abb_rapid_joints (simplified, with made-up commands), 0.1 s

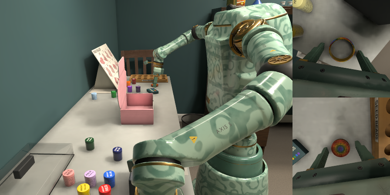R joints 86 88 -102 108 94 -65 41, 407 -483 795, 17 1 -99, 1 -100 0, 76. L joints 58 79 -66 58 128 -85 -76, 403 646 794, 4 -16 -99, -96 -28 0, 92. Torso joints 266. Base. Camera 396 953 1207, 5 -94 -33, -100 -4 -1
T_ROB_R: MoveAbsJ [86.2,88.3,-102.5,107.9,94.3,-64.9,40.6], v10, fine, tool0;
T_ROB_R: g_MoveTo 75.8;
T_ROB_L: MoveAbsJ [57.5,79.3,-66.1,58.1,128.3,-85.3,-75.9], v10, fine, tool0;
T_ROB_L: g_MoveTo 92.0;
Set_torso [265.7];
Set_base [0.0,0.0,0.0];

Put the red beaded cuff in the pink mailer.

T_ROB_L: MoveAbsJ [57.7,79.3,-66.1,58.1,128.3,-85.4,-75.8], v10, fine, tool0;
T_ROB_L: g_MoveTo 86.0;
